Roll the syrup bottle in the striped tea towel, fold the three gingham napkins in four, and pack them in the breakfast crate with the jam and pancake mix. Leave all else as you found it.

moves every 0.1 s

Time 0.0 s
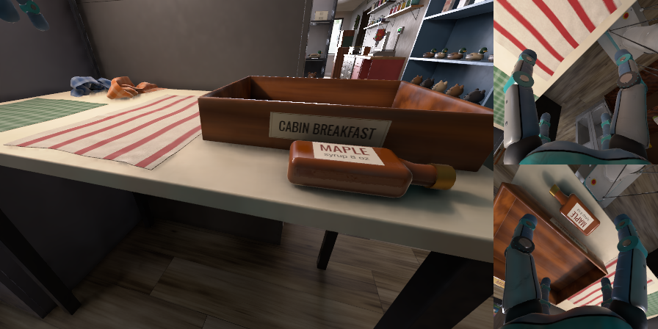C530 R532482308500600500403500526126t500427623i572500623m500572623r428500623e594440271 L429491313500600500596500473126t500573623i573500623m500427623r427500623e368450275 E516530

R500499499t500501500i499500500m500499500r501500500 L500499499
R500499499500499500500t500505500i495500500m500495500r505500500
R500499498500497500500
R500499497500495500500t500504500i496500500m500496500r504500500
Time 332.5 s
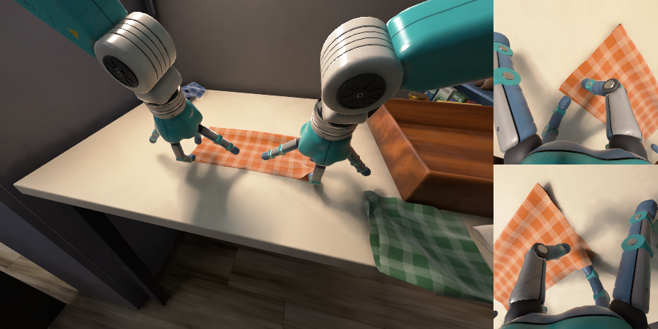C540 R536562323509593537478538410028t500479623i593500612m500521623r404500609e592484276 L475563337509593536522463590027t500521623i596500609m500480623r404500609e417463313 E514540

R499492494t500484500m500516500 L499492494t500516500m500483500
R499490493i502500498 L499490493e498493499
R499488494i502500498 L499489494m500492500e499491499
R499486494498500501500 L499488497498502501500e500488499
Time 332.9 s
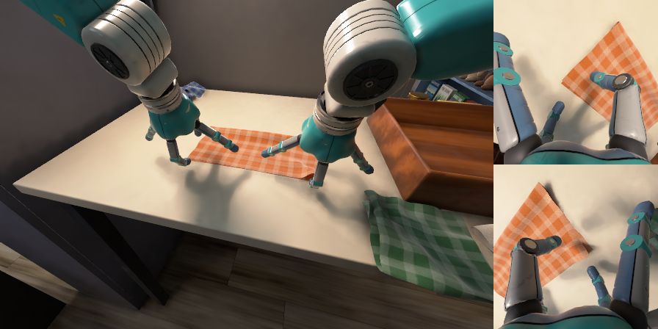C540 R536558321509593537478538410058t500464623i591500613m500536623r404500609e593481276 L475559335509593536522463590058t500536623i596500609m500464623r404500609e416459313 E514540

R501485494497500501500 L500487499496504503500e502485499
R505484493496500501500i504500497 L502487500495505503500e507485500
R508483492496500501500 L503487499494506503500
R510479493496500501500 L504485500495506503500
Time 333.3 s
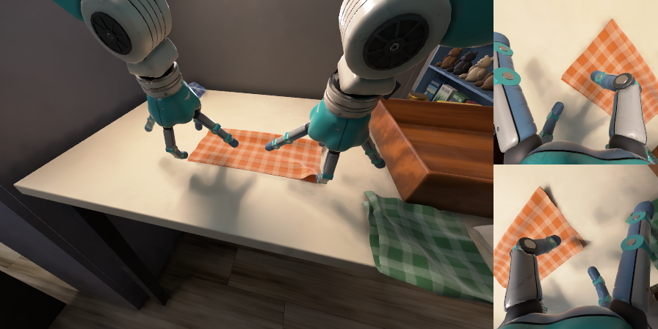C540 R537552318507595532478533408060t500464623i592500612m500537623r404500609e597478276 L475555335507595529530470591060t500537623i596500609m500463623r404500609e418454313 E514540

R512479491496500501500i503500497 L504486499495506503500
R514477492496500501500i503500497 L505485500495506503500
R515478492496500501500i503500497 L505485501495505502500
R510485494i502500498 L503490500497503501500
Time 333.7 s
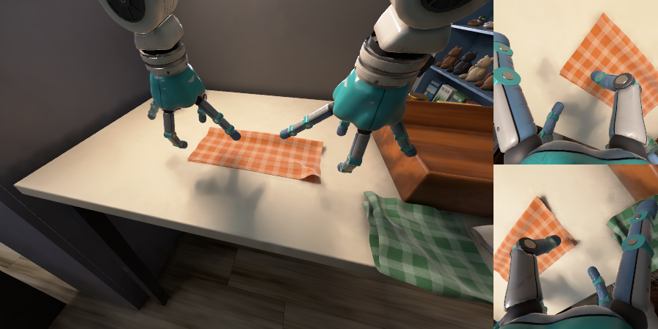C540 R543544315506596526477527406060t500464623i593500612m500537623r404500609e604471273 L477549335505598521539478590060t500537623i596500609m500463623r404500609e419449312 E514540

hold
hold
Ri502500498
Ri504500496 L500498499
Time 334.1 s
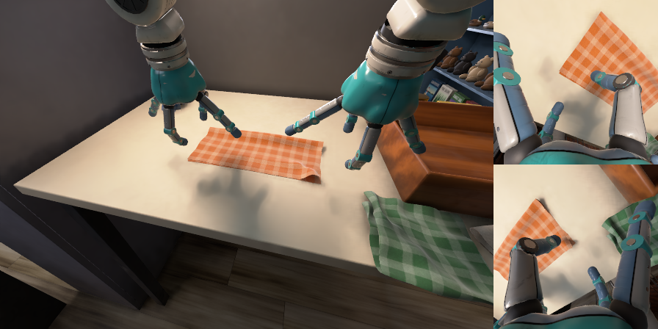C540 R544542315506597526477526406060t500464623i592500613m500537623r404500609e605471273 L478548335505598520540479589060t500537623i596500609m500463623r404500609e420449312 E514540

hold
R504497497 L503498500499503501500t500509500m500491500e505497500
R512493493 L509499503499509502500t500517500m500483500e512500502
R519490490 L514499504499514502500t500524500m500476500e514503503
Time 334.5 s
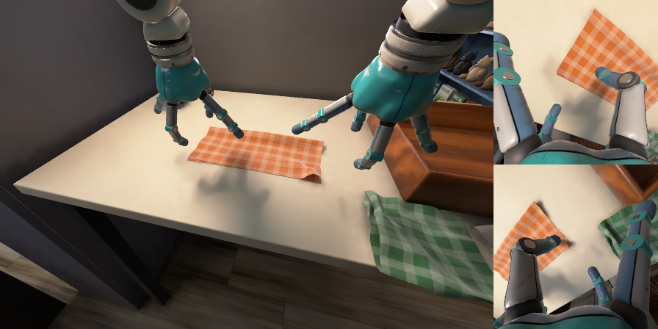C540 R547541313506596526477526406060t500464623i592500612m500537623r404500609e607470272 L480548336505598519548481586080t500548623i596500609m500454624r404500609e422448312 E514540

R520489490 L515499503498515502500t500519500m500480500
R519490490 L514499503498515503500
R518491490 L513499504498515503500
R518491490 L514500504498515502500
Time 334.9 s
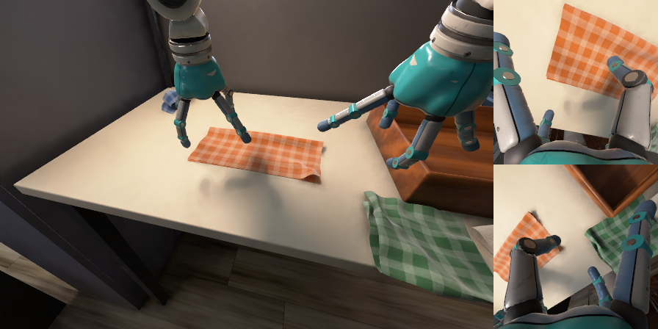C540 R556537309506596526477526406060t500464623i592500612m500537623r404500609e615466266 L486549338505599514566486573111t500563623i596500609m500438623r404500609e427450314 E514540

R517491490 L513500503498515502500
R516491491 L512500503499515503500
R516492491 L512500503499515503500
R517493491 L513501503498515502500
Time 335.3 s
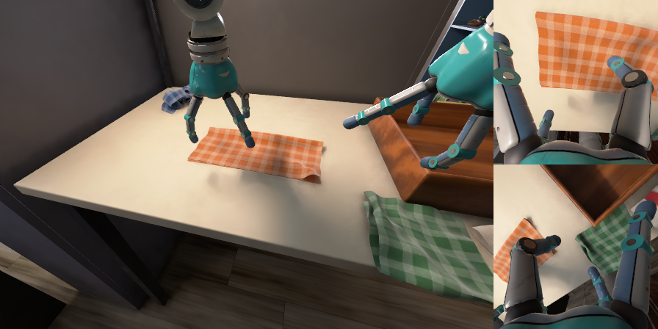C540 R563534306506596526477526406060t500464623i592500612m500537623r404500609e622464261 L492549339504599511582491557112t500563623i596500609m500437623r404500609e432453314 E514540

R516493492 L512501503498515502500
R514493493 L511501503498514502500
R514494492 L511500502499514502500
R514494492 L511501502499515502500
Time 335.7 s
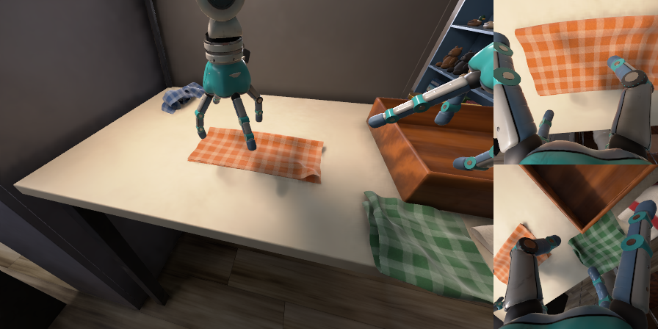C540 R570532302506596526477526406060t500464623i592500612m500537623r404500609e627461255 L497550341502600507592495538112t500563623i596500609m500437623r404500609e437457315 E514540

R513494493 L511502502499514502500
R512494494 L510503502499513501500
R512495494 L510504502499514501500
R511495494 L509505502499514501500
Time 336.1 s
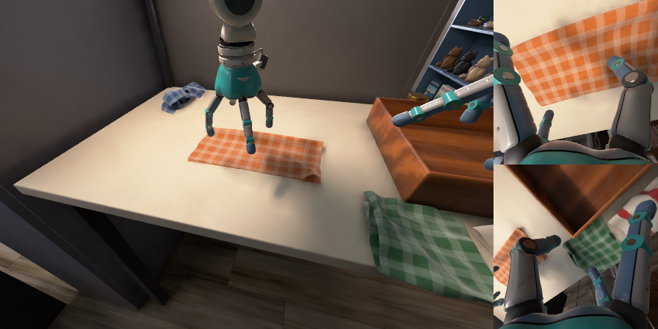C540 R575530300506596526477526406060t500464623i592500612m500537623r404500609e631460250 L501553342501600505598498518112t500563623i596500609m500437623r404500609e441461315 E514540

R511495494 L509506502499513500500
R511495494 L509507502499513500500
R510496494 L509508501499514501500
R510496495 L509509501499514501500
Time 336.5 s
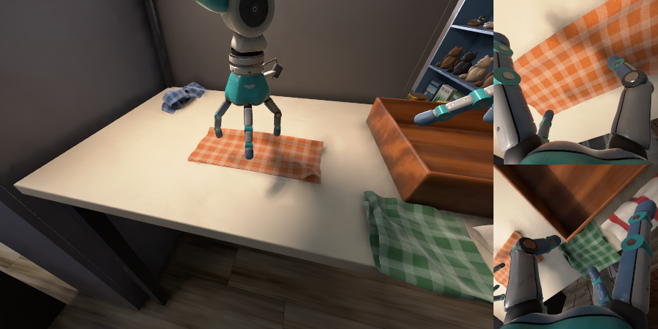C540 R580529298506596526478526406060t500464623i592500612m500537623r404500609e634458246 L505556343501600502600499498112t500563623i596500609m500437623r404500609e446466315 E514540

R510496495 L509509501499513500500
R509497495 L508510501499513501500
R508497495 L507510501499513501500
R507498496 L506508501499510500500
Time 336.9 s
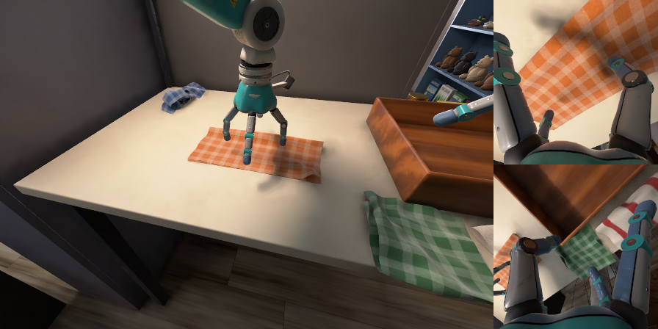C540 R584528296506596526477526406060t500464623i592500612m500537623r404500609e637457242 L509561343500600500598500479112t500563623i596500609m500437623r404500609e451472313 E514540

R503498498 L502503500500505500500
L500499500
hold
hold
L500501499
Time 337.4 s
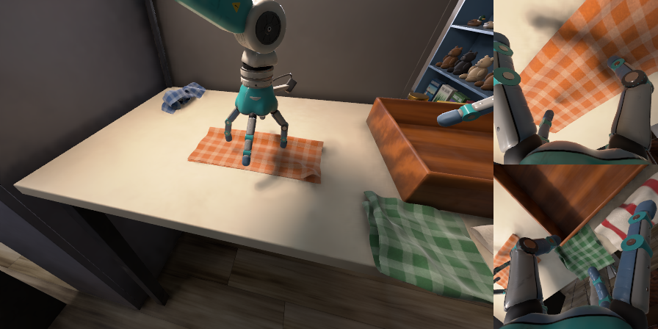C540 R584528296506596526477526406060t500464623i592500612m500537623r404500609e637457241 L509562343500600500597500476112t500563623i596500609m500437623r404500609e452474313 E514540

L500503499
L500505499
L500506499
L499506499
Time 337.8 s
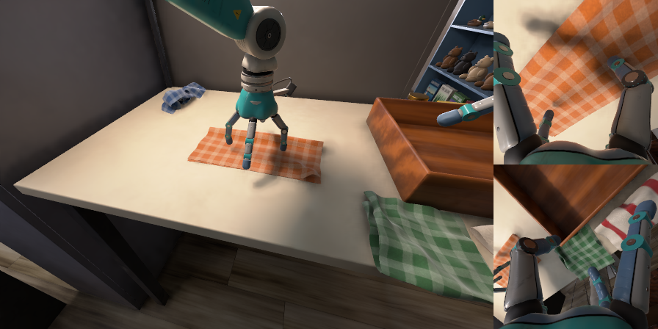C540 R584528296506596526477526406060t500464623i592500612m500537623r404500609e637457241 L509564343500600500597500476112t500563623i596500609m500437623r404500609e452475313 E514540

L499504499
hold
L500499500
hold
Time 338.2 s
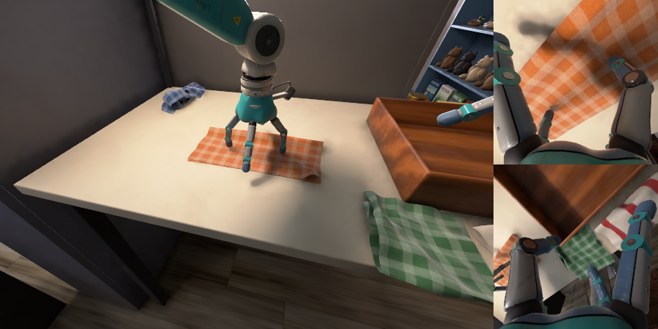C540 R584528296506596526477526406060t500464623i592500612m500537623r404500609e637457241 L509566344500600500597500476112t500563623i596500609m500437623r404500609e453477313 E514540

L500499499
hold
hold
L500500499
hold
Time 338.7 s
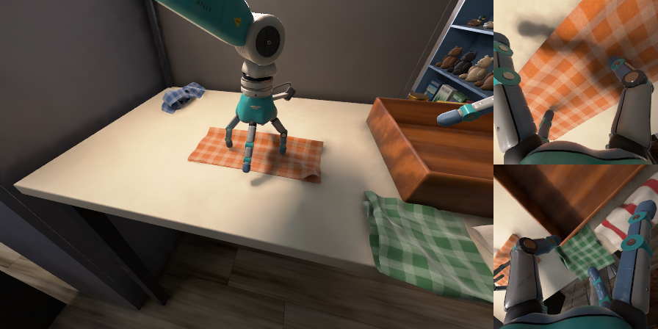C540 R584528296506596526477526406060t500464623i592500612m500537623r404500609e637457241 L509566343500600500597500476112t500563623i596500609m500437623r404500609e453477312 E514540

L499501499
hold
L499500499
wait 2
L500499499
hold
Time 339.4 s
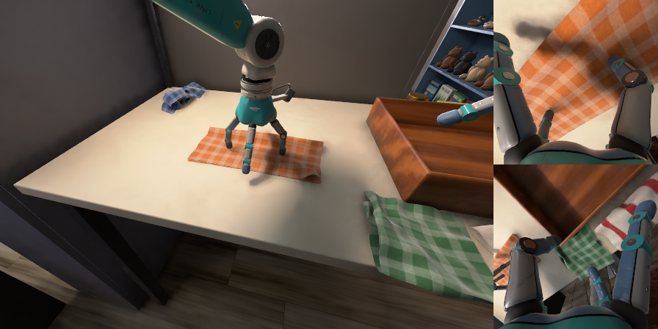C540 R584528296506596526477526406060t500464623i592500612m500537623r404500609e637457241 L509567343500600500597500476112t500563623i596500609m500437623r404500609e453477312 E514540

L500499499500499500500
L501499499500495500500
L502500498500491500500
L502500496500489500500
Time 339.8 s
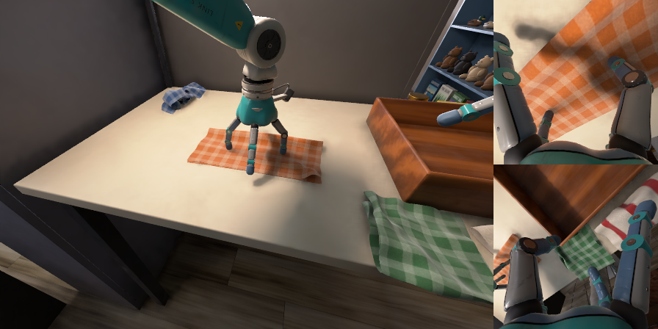C540 R584528296506596526477526406060t500464623i592500612m500537623r404500609e637457241 L510567343500600500599500485113t500563623i596500609m500436623r404500609e454477312 E514540

L502500496500489500500m500501500
L502500496500488500500
L502500496500488499500m500502500
L502499496500488499500
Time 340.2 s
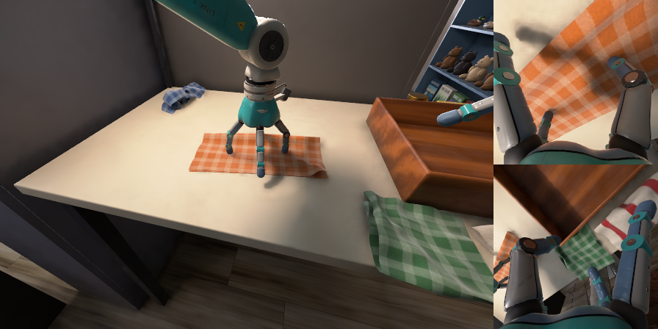C540 R584528296506596526477526406060t500464623i592500612m500537623r404500609e637457241 L511567342500600500600500502113t500563623i596500609m500436623r404500609e454477312 E514540

L502500496500488500500
L503500496500488500500m500503501
L503500496500488500500
L503500495500489500500
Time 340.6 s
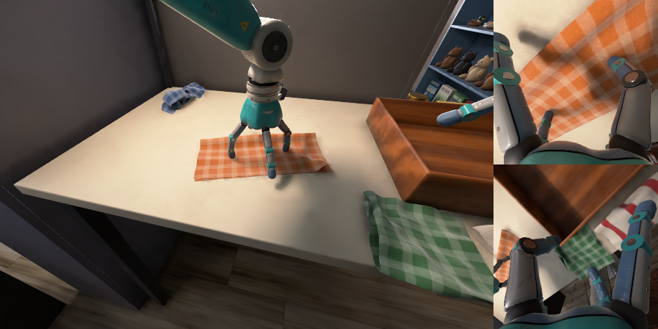C540 R584528296506596526477526406060t500464623i592500612m500537623r404500609e637457241 L512567340499600500598500520113t500563623i596500609m500437623r404500609e455477312 E514540

L503500495499489499500
L503500495499488499500
L502500495500488500500
L503500495500488500500
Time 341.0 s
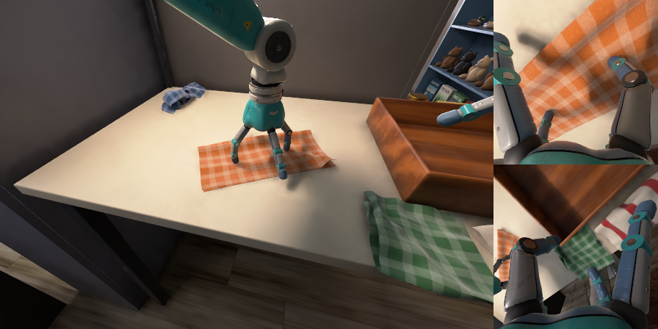C540 R584528296506596526477526406060t500464623i592500612m500537623r404500609e637457241 L513567338500600500593501536112t500563623i596500609m500437623r404500609e456476312 E514540

L503500495500488500500
L503500495500488500500
L503500495500488500500
L503500495500489499500
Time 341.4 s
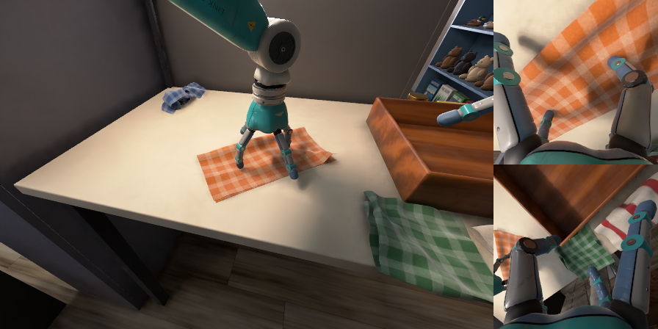C540 R584528296506596526477526406060t500464623i592500612m500537623r404500609e637457241 L514567337500600500585501552112t500563623i596500609m500438623r404500609e457476312 E514540

L503500494500489500500t500499500
L503500494500489500500
L504500494500489500500
L503500494500489500500
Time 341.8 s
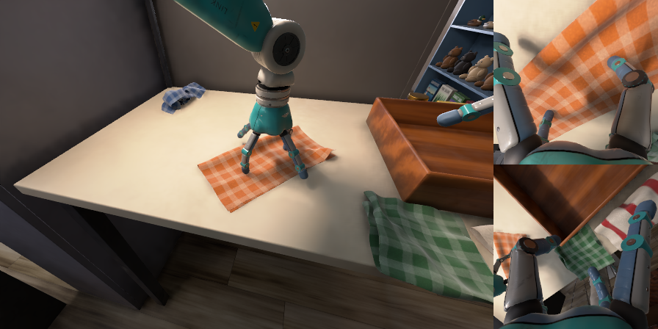C540 R584528296506596526477526406060t500464623i592500612m500537623r404500609e637457241 L516567335500600499576501565111t500563623i596500609m500438623r404500609e458475311 E514540

L503500493500489500500
L504500492500489500500
L504500492500489500500
L504500492500490500500
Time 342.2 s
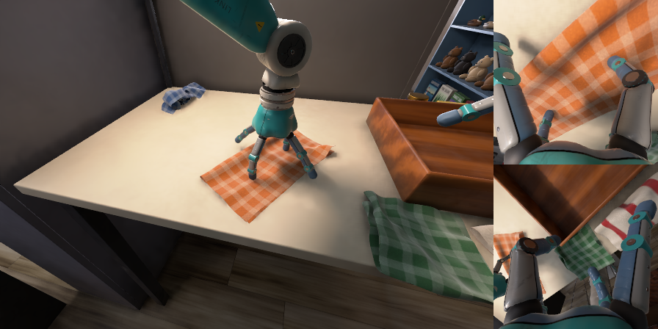C540 R584528296506596526477526406060t500464623i592500612m500537623r404500609e637457241 L517567332500600500564501577111t500563623i596500609m500438623r404500609e459474311 E514540

L504500493500490500500
L504500492500489500500
L504500492500489500500m500501500
L504500492500489500500
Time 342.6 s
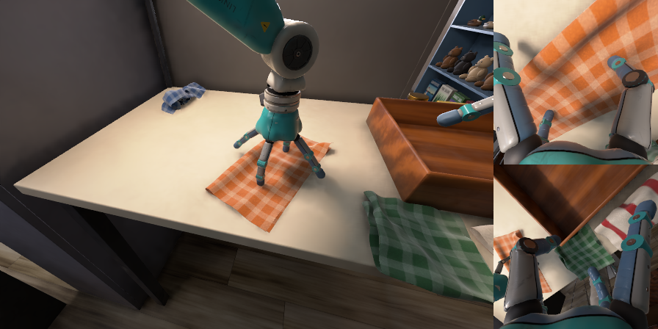C540 R584528296506596526477526406060t500464623i592500612m500537623r404500609e637457241 L519567329500600500551500586111t500563623i596500609m500438623r404500609e461473311 E514540

L504500492500489500500
L503500492500489500500m500500501
L503500492500490500500
L503500491500492500500
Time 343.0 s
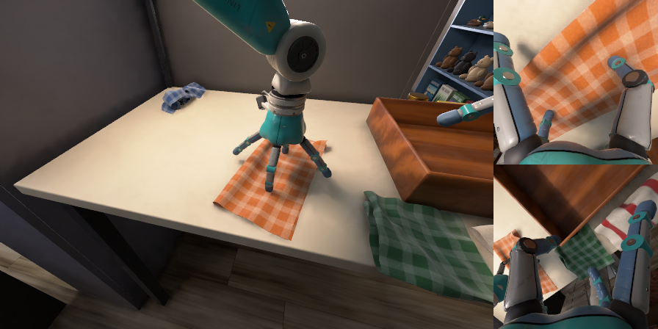C540 R584528296506596526477526406060t500464623i592500612m500537623r404500609e637457241 L521567326500600500538500593112t500563623i596500609m500437624r404500609e462473310 E514540

L503500491500494500500
L503500491500496500500
L503500491500496500500m500500499
L503500491500496500500
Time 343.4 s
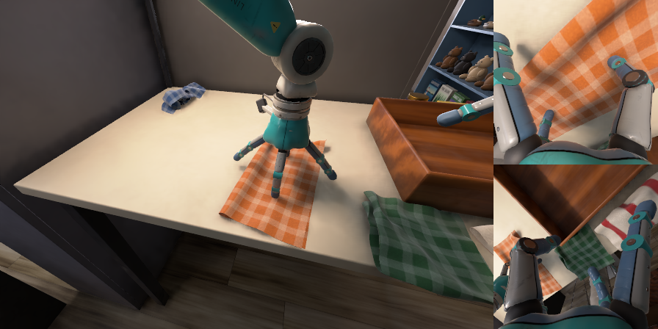C540 R584528296506596526477526406060t500464623i592500612m500537623r404500609e637457241 L522567323500600500531501595112t500563623i596500609m500438623r404500609e463472310 E514540

L502500491500496500500
L502500491500496500500
L502500492500497500500m500499500
L501500494500498500500
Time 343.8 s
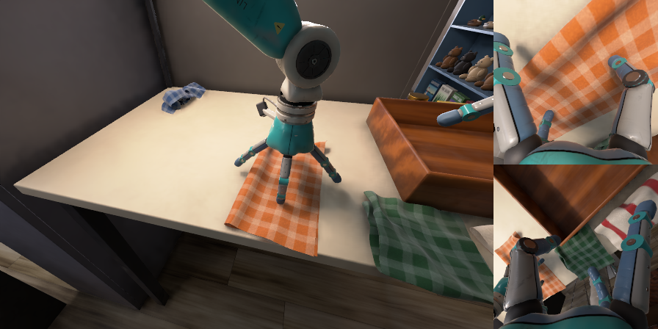C540 R584528296506596526477526406060t500464623i592500612m500537623r404500609e637457241 L523567320500600500526500597112t500563623i596500609m500437623r404500609e464471309 E514540

Lt500498500
hold
Lt500498501
Lt500498501
L499500497500499500500
L499500495500498500500
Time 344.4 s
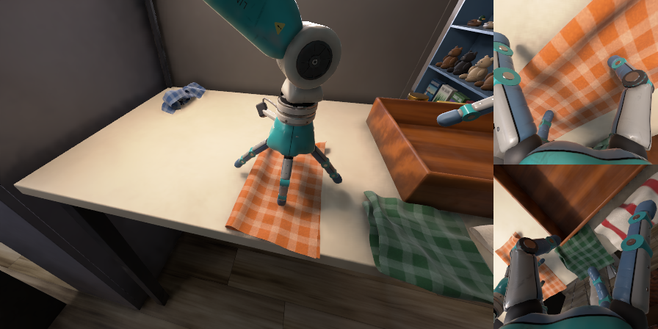C540 R584528296506596526477526406060t500464623i592500612m500537623r404500609e637457241 L523567319500600500524500597113t500563623i596500609m500437623r404500609e464470309 E514540

L499500494500498500500m500500501
L499500494500498500500
L498500494499497500500
L498500493499497500500
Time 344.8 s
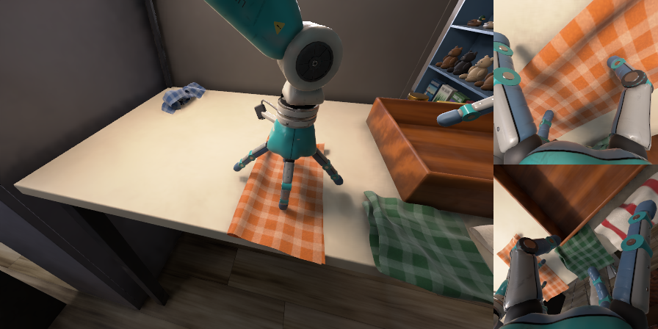C540 R584528296506596526477526406060t500464623i592500612m500537623r404500609e637457241 L523567317500600500521500598112t500562623i596500609m500437624r404500609e464470310 E514540

L498500493500497500500m500501500
L499500494500498500500
L499500496t500495501i499500501m500506501r501500501
Lt500490501i496500503m500512502r505500504
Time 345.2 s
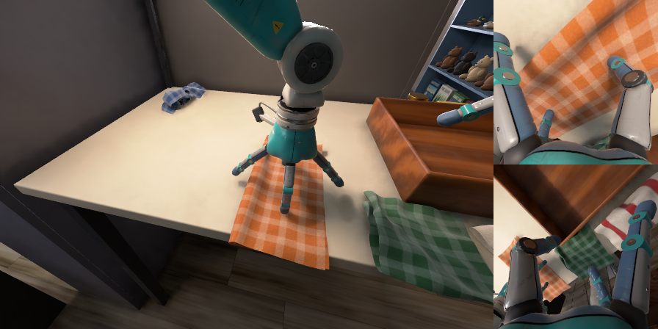C540 R584528296506596526477526406060t500464623i592500612m500537623r404500609e637457241 L522567315500600500518500598110t500562623i596500609m500439624r404500609e464469310 E514540

Lt500491501i495500504m500511501
Lt500495501i495500504m500507501r505500504
Lt500499500i495500504m500503500r505500504
Lt500499500i496500503r505500504
